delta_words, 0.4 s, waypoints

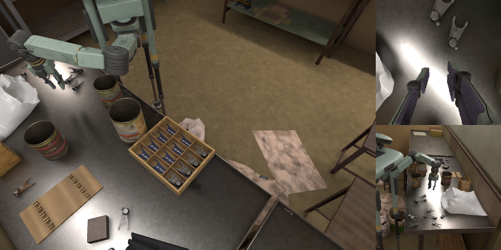R -628 743 750, 3 100 9, 98 -4 20, 33. Base. Camera 840, -1 82 57, 100 1 0

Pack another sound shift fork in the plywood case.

R left 94 away 114 tipaway 2 cw 6 tipleft 2 B500500500
